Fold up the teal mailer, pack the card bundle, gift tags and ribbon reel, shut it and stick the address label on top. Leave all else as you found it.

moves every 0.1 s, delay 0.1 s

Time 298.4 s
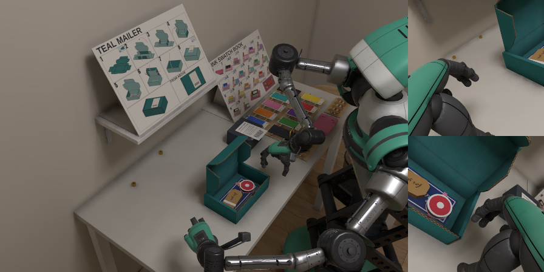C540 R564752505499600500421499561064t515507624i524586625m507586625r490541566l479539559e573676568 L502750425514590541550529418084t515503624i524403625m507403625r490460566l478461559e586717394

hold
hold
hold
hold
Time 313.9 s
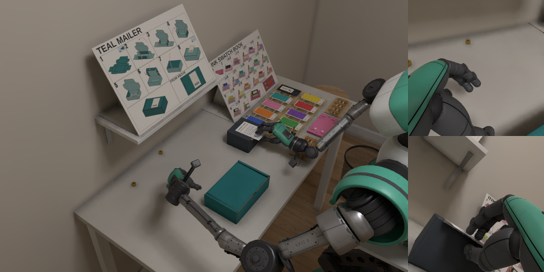C540 R557761561428547552462412527012t515535624i524561625m506562625r490540566l479539560e663708552 L488759492550574545567500426062t515492624i523415626m507415625r490460566l479461560e537724390

Rt500504500
Rt500504500
Rt500504500
Rt500504500
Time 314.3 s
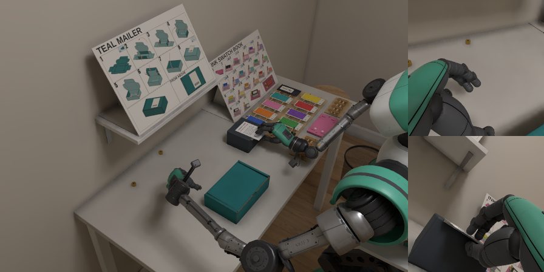C540 R557761561428547552462412527007t515539624i523562625m506562625r490540566l479539560e663708552 L488759492550574545567500426062t515492624i523415626m507415625r490460566l479461560e537724390

Rt500504500
Rt500503498i500497499m500498499r500500499l500500499
Rt500504498i500496499m500497499r500501498l500501498
Rt500505498i500495499m500495499r500500497
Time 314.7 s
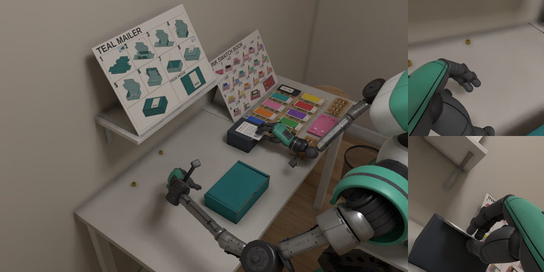C540 R557761561428547552462412527003t515544623i524561625m507561625r490540565l479539559e663708552 L488759492550574545567500426062t515492624i523415626m507415625r490460566l479461560e537724390

R501498499i499495499l501500498
R506491496t500505499i499495499r500500497l500500498
R509482493t501506498i499495498m499496498l500500498e511489504
R508474494t501507497i499495498m499496498r500501498l500501498e512485505
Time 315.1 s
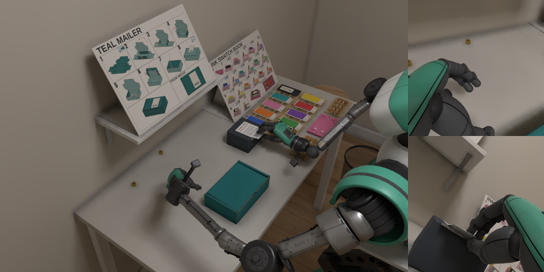C540 R559758560429547552462412527000t516545623i523558625m506558624r490540562l478540556e665706552 L488759492550574545567500426062t515492624i523415626m507415625r490460566l479461560e537724390

R505471496t501508497m500496499r500501498l500501498e512485505
R500471500t501509496i499496499m500495498e510487504
R495472504t501510496i500495499r500501498l500500498e507487503
R492471506t501511496m499495498
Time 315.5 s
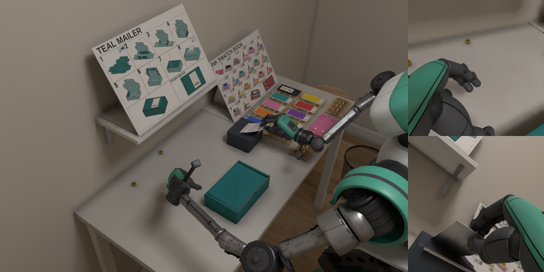C540 R560746559429547552462412527000t516546623i523558625m506557624r490541560l478541554e670700554 L488759492550574545567500426062t515492624i523415626m507415625r490460566l479461560e536725390

R492473505t501512495i499493498r500501498l500500498
R496483503t501513495m500494498
Rt501514494i498492497m500493497r499501498l500501499
R500499500t501515493m500492496
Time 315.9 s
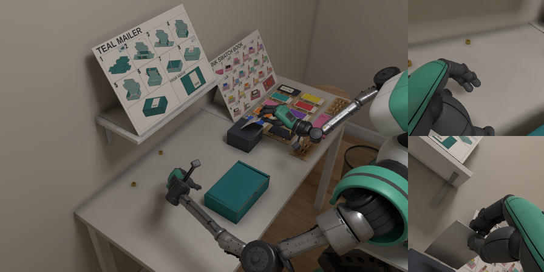C540 R557739561429547552462412527000t516546623i523557625m506557625r490542558l478541553e671697555 L488759492550574545567500426062t515492624i523415626m507415625r490460566l479461560e536725390

Rt502516493i499491497l500501499
R499499497500500499500 Lt500496500i500502500m500503500
R492495483499499494500 Lt500494500i500504500m500505500
R484490467499498489500e484489501 L501499500500501501500
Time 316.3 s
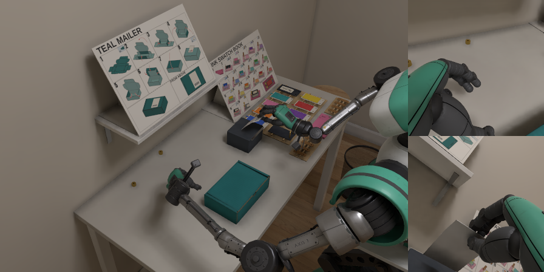C540 R556738559430549551459413528000t516546623i524557625m506557624r490543557l478542552e670697555 L488759492550574545567500426057t515489624i523417626m506417625r490460566l479461560e536725390

R479488457499499490500r500500499l501500499e471492499 L503498500500506504500t500495500i500504500m500505500
R479490455499502495500e463500496 L505497502499513507500t500496500i500505500m500504500
R481494454499506502500e455512491 L507496503499516509500t500501500i500501500m500501500
R482495455499509508500e449520484 L508495503500517510500t501492499i500504499m500504499r500500499l500500499
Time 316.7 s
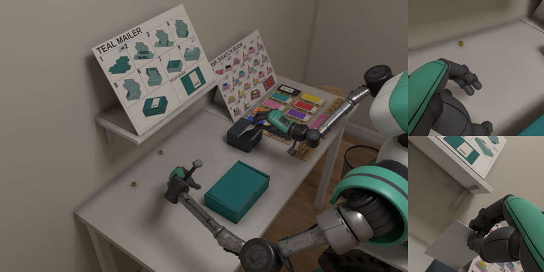C540 R548735540435555552454417530000t516546623i524557625m506557624r490543556l478542551e656696553 L490758492549579537555505416047t515485624i523422626m506422625r490460566l479461560e536724393

R483497454499509510500e448523479 L508496503500517510500t500499500i500502500m500501500r499500500l501500500
R483496453500507509500e452521475 L508495503499517510500t500494500i500504500m500503500
R485497453500503505500e460516476 L508496502499516510500t501488498i500508499m500507499r500500497l500499498
R486496454501498502500e469510479 L508495502500516510500t500501500i501500500m500499500r501500500l500500501
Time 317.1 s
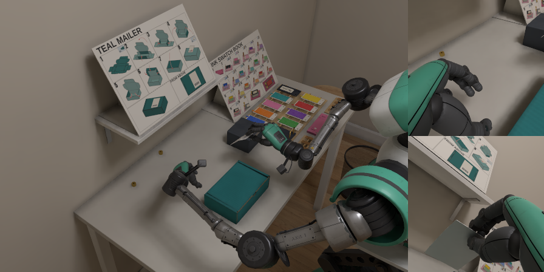C540 R541733521434548558467412535000t516546623i524557625m506557624r490543556l478542551e636705544 L493757493544586525532511406037t515479624i523426625m506426625r490460566l479461559e534722397

R487497454501495500500e473507481 L508496502499516510500i500498500l500500501
R487497455501494499500e475505481 L508495503499517510500r500500502l500500501
R489505460499495496500e479507481 L509496503499517510500i500498500
R492514466497496494500e488517482 L509496503500517510500
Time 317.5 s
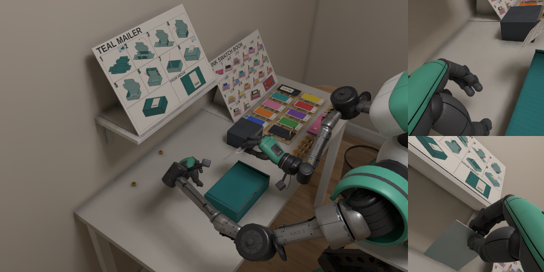C540 R535733503432549554463413532000t516546623i524557625m506557624r490543556l478542551e626707536 L496755494536592515507513401043t515482624i523424625m506423625r490460566l479461559e533720401

R498527474496498493500e501533484 L509496502500516510500
R503536483496499492500e508537486 L509496502499516510500
R506532490496499494500 L509495503499517510500
R506522494497499497500 L509496503499517509500
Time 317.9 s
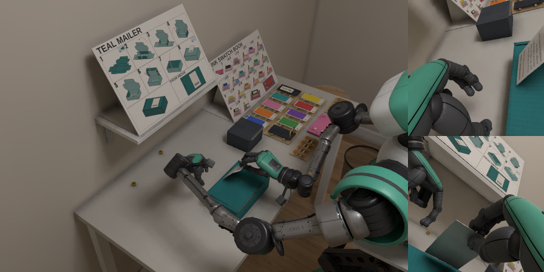C540 R536746495436559550453419536000t516546623i524557625m506557624r490543556l478542551e627720530 L499754494525597507481512403044t515482624i524424625m506423625r490460566l478460559e533717405

R505518496498500498500 L508496502499516509500
R505517497498500497500 L509496501499516510500
R505515497498500497500 L509495502500517510500
R504512497 L509496502500517510500
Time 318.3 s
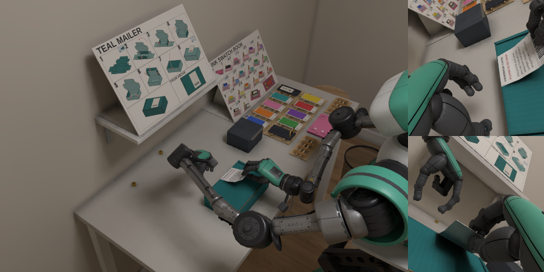C540 R538754493439563547450422538000t516546623i524557625m506557624r490543556l478542551e628723529 L502752495510599502454506411044t515482624i524424625m506423625r490460566l478460559e532716408

R502509498499500499500 L509497502499516510500
R502506499499500499500 L509497501499515509500
R501503499 L506497500499510505500
L502499500500504502500
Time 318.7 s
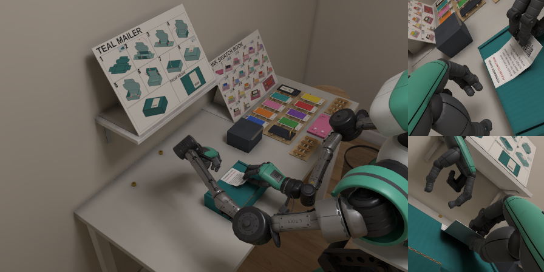C540 R538756493439564547449423539000t516546623i524557625m506557624r490543556l478542551e629725528 L505752495500600500439500421044t515482624i524424625m506423625r490460566l478460559e532714410

hold
R500499500
hold
hold
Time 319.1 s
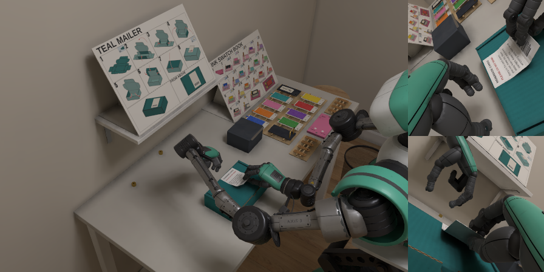C540 R538756492439564547449423539000t516546623i524557625m506557624r490543556l478542551e629725528 L505752495500600500439500421044t515482624i524424625m506423625r490460566l478460559e532714410

L501499500
hold
L501499500
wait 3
R502500499 L512502501
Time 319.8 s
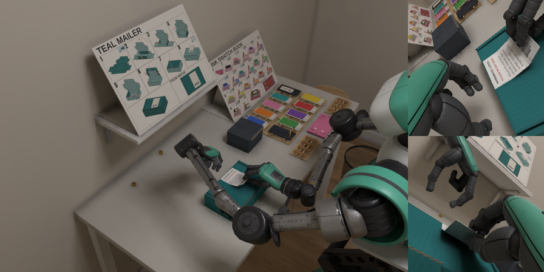C540 R538756493439564547449423539000t516546623i524557625m506557624r490543556l478542551e629725528 L505751495500600500439500421044t515482624i524424625m506423625r490460566l478460559e532714410

R503500498500499500500t500516493e499497501 L524504502
R504500497 L530506503
R504499497 L529506503
R505500497 L526512502
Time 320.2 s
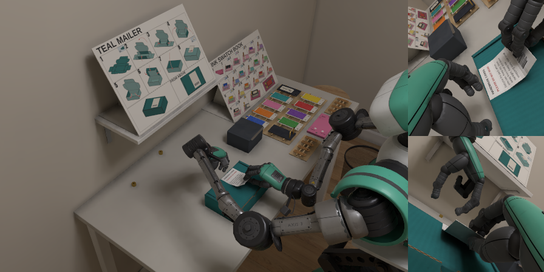C540 R539756492439564546449423539000t516546623i524557625m506557624r490543556l478542551e629724528 L514753496499600500439500421044t515482624i524424625m506423625r490460566l478460559e533718406

R504500497500499500500e505506501 L520518500
Ri498490496 L512519499
L504516500
L500513500
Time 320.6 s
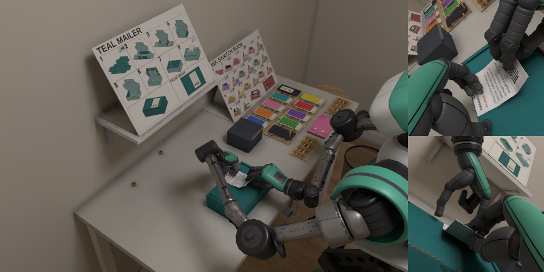C540 R541756491438564546449423538000t515547623i524557625m506557624r490543556l478542551e630726528 L521760496500600500439500421044t515482624i524424625m506423625r490460566l478460559e535722403

L500515500
R500500500 L499515499m500500501
L499515499498500500500t500500501
hold
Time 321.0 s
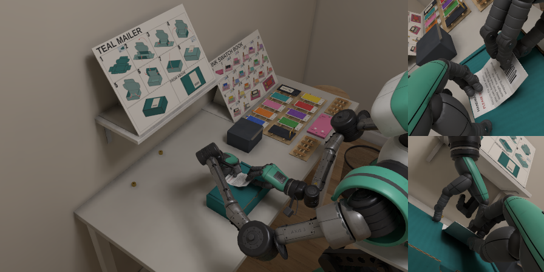C540 R541756491438564546449423538000t515546623i524557625m506557624r490543556l478542551e630725528 L522761497500600501439501421043t515483624i524425625m506424624r490460566l478460559e535722404

Li499497501
hold
Lt500499501i499497501m500498502
R499499500t501512495i498493497m499495498
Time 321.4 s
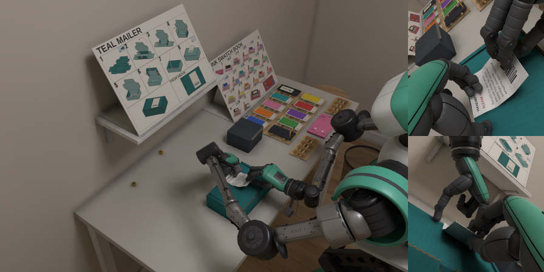C540 R541756491438564546449423538000t515546623i524557625m506557624r490543556l478542551e630725528 L522761497500600501439500421043t515483624i524425625m506425624r490460566l478460559e535722404

R498498501499501498500t500504498i499498499m500498499 Li500496501
R497496501498502497500t500499500i500501500m500501500 Li500496501
R496495502497502497500i501501500m500501500 Lt500499500m500497502
R495496502497502496500t500498500i501502500m500502500
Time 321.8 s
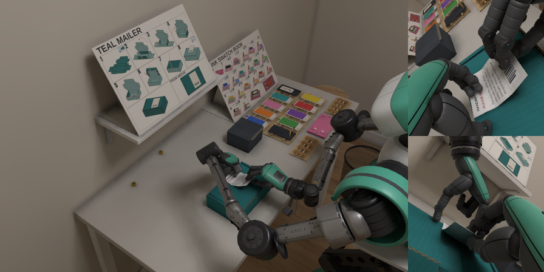C540 R541755491441566546448425541000t515545623i524558625m506558624r490543556l478542551e629725528 L522760497499600501439500421043t515483625i523425626m506425625r490460566l478460559e535722404

R497499501494501492500t500498500i500503500m500503500
R499502500491500488500t500492500i500506500m500506500r500499501l500499501 Li500495500
R501503499489500486500t501483500i500509500m500510500r500499504
R503502498488500485500t501481500i500506500m500507501l501498505e501498502 Lm500497502
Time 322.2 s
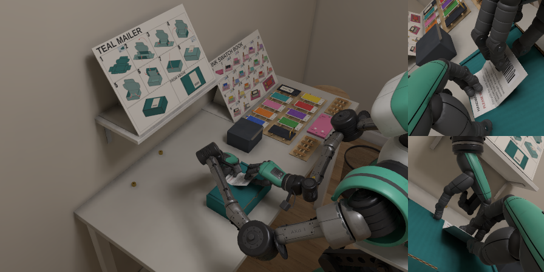C540 R540755491450577540440436548007t515540624i524562625m506562624r490542557l478541551e630725529 L522760497500600501439501421043t515483625i523424626m506424625r490460566l478460559e535722404

R505501495488500485500t500482500i499503500m500503501r500499507l501499504 Lm499496502
R507499492488500485500t499485500
R509499491488500485500t499493500r500499505l500500502
R509499493489500486500t499503501r500500502 Li501501500m499496502
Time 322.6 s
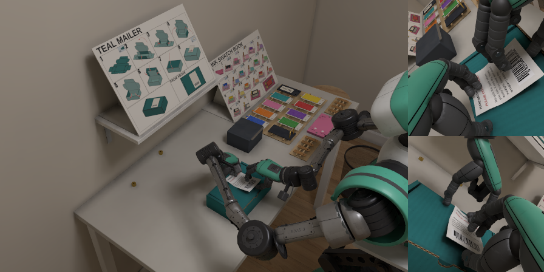C540 R544756488468591525429459557031t515521623i523567625m506567625r490541564l479540556e630725529 L522760497499600501439501421045t515483625i523420626m506424625r490460566l478460559e535722404

R511497491491499488500t500507501r500500502l500500502e499499500
R514493488493499491500e497498499 Li501502500m500495502
R514488489497500496500l500500502
R512486491500500500500 Lt500498499i500503500
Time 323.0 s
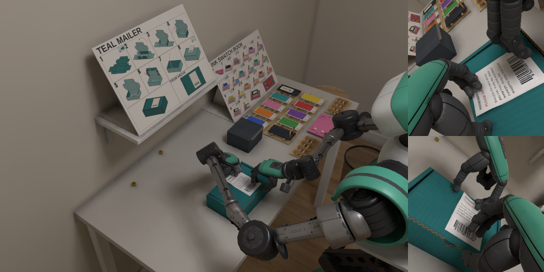C540 R550754483482597514424477560025t515526624i523567625m506567625r490541566l478540558e630725529 L522760497499600501439501421045t515483625i524421626m506424625r490460566l478460559e535722404

R506490495
Rl501500501 Li500504500
Li500504500
Lt500497500i500505500m500494503
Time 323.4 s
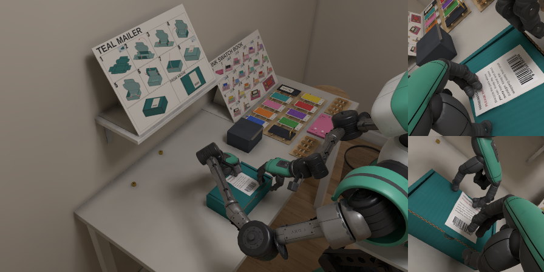C540 R553751481481597515424476560025t515527624i523567625m506567625r490541566l479539559e629725528 L522761497500600502439501421046t515484624i524421625m506424625r490460566l478460559e535723403

hold
Lt500497501i500506500
R497501502 Lt500496501m500493503
R496502502
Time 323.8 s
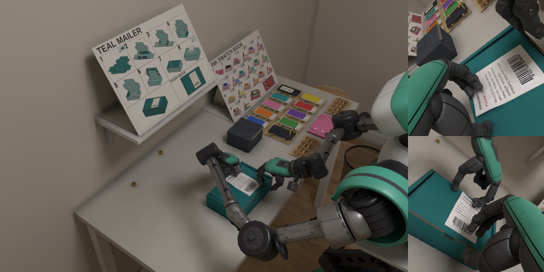C540 R553751481481597515424476560025t515527624i523567625m506567625r490541566l479539559e629725528 L522760497500600502439501421043t515483624i524425626m506424625r490460566l478460559e535723403

R496502503
hold
Li499501499m500493502
hold
R499501502500500500500t500498500i500502500m500502500 L499515499i499499500
R506499515497497502500t500492500i500508500m500508500 L500506500496501501500i500497501
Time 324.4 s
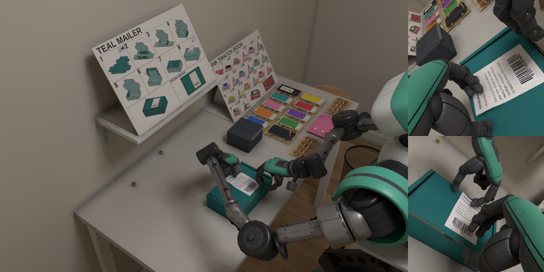C540 R552751482481597515424476560025t515527624i523567625m506567625r490541566l479539559e629725528 L522760497499600501439500421042t515482625i523427625m506423625r490460566l478460559e535722403

R517496532492493503500t500487500i500513500m500513500 L502495500495503502500
R524493543489490505500t500483500i500517500m500517500e565490544 L501490498495503502500t500500499
R528492544489489505500t500484500i500516500m500516500e574483541 L499490493t500502500
R528491542489488505500e578477533 L496496488m500504499
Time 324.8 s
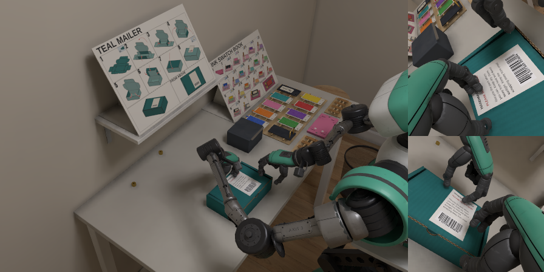C540 R559749494475597502419478554054t515513625i523582625m506582625r490541566l479539559e653722544 L521758496497600496437495423044t515480624i523424626m506417627r490460566l478460559e534720404

R527492540489489505500t500494500e579473524 L495504486t500502500m500506498e498498488
R523493537490490505500e571471514 L496514490
R519495533491492504500e559472506 L498519496
R515496525493494503500 L500515500
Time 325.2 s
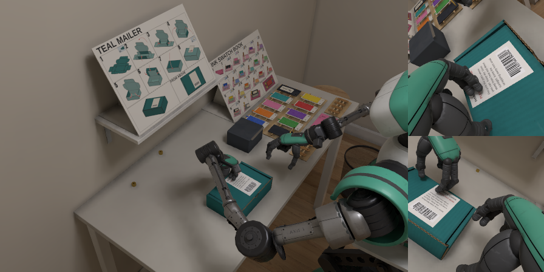C540 R570746511469594483412479543070t515504625i523589625m506589625r490541566l479539559e682710550 L520760492497600497437496423042t515483624i523425625m506424625r490460566l478460559e534720401

R510498518495496502500 Li500498500
R504500510 L499505498
R499500505499499500500 L499494498i501496500
L508489499495500504500i501496500m501498501
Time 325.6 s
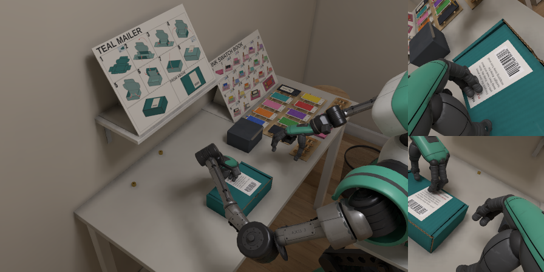C540 R573745515468592477411479541071t515504625i523589625m506589625r490541566l479539559e689706550 L520760491497600496437495423043t515483624i523424625m506424625r490460566l478460559e534720400

L518487500492500507500i500499500
L526494499492500506500
L526503498
L517513498i500501500m500501500
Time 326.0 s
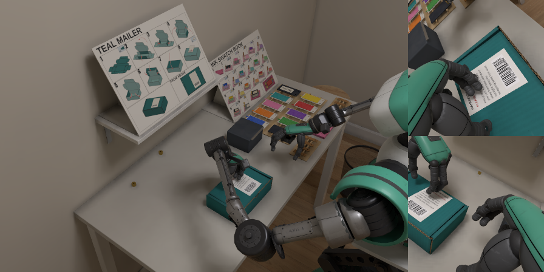C540 R573745515468592477411479541070t515504625i523589625m506589625r490541566l479539559e689706550 L528757491490599488437484424044t515483624i524423625m507423625r490460566l478460559e533719400

L506519499
L500515500
Lm499498501
L498503498i500497501
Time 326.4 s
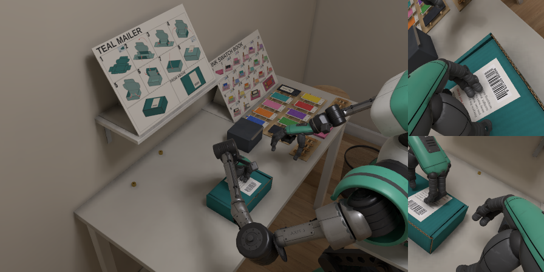C540 R574745515468592477411479541070t515504625i523589625m506589625r490541566l479539559e689706550 L531760491491599489437486423041t515483624i523426624m507426624r490460566l478460559e534721400

R498501501500500500500 L499493497m500496501
L505488493i501497501m500496501
L512488489
L518497486i500501500m500500501
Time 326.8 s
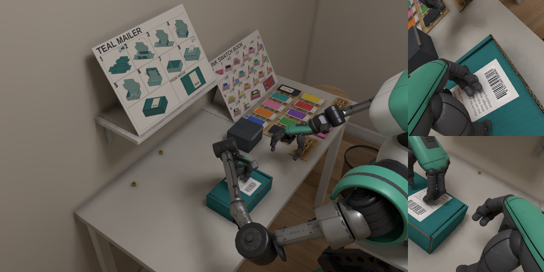C540 R573745515468592477411479541070t515504625i523589625m506589625r490541566l479539559e689706550 L533757488490599488437485424045t515483624i524423625m506422625r490460566l478460559e534720397

L519505485i500501500m500501500
L513513490
L504518496
L500515500
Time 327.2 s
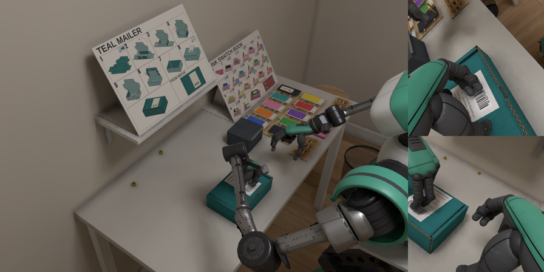C540 R573745515468592477411479541070t515504625i523589625m506589625r490541566l479539559e689706550 L538760484490599488437485424044t515483624i524424625m506424625r490460566l478460559e535722392

L499511499
hold
Li500496501m500496501
hold
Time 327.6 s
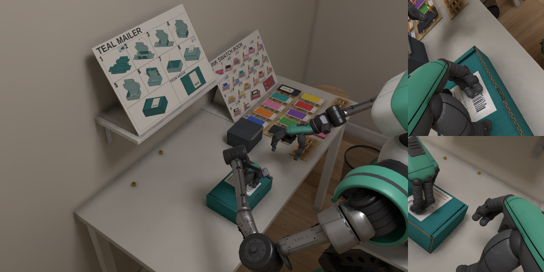C540 R574745515468592477411479541070t515504625i523589625m506589625r490541566l479539559e689706550 L539760485491599490437486423041t515483624i524426625m506426624r490460566l478460559e535722392

Li500495501m501495502
hold
Li500494501m501494502
R499500501 Li500494502
R500500500
Li500493502m501493503
hold
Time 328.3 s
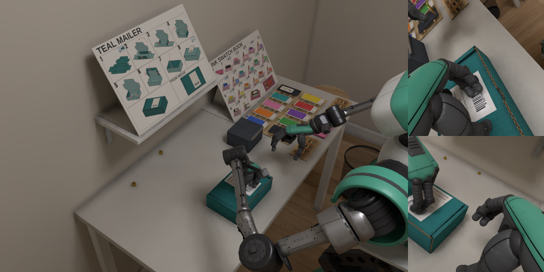C540 R574745515468592477411479541070t515504625i523589625m506589625r490541566l479539559e690706550 L539760485491599490437487423042t515483624i524426625m506425625r490460566l478460559e535722392

hold
L498496499t500504500i500488501m500489502
L496482497498500501500t500509500i500481500m500482501
L487471488503498497500t500513500i500483498m500478499
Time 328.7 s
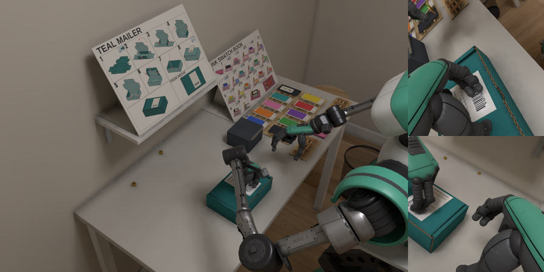C540 R574745515468592477411479541070t515504625i523589625m506589625r490541566l479539559e690706550 L538759484491599489437486424051t515484624i524418627m507418627r490460566l478460559e534721392

L476469475507494493500t500510500i500494499m500493499
L469478467508489491500i500501500m500502499
L467489466506486491500i500504500e504486460
L467495467504485492500i500503500
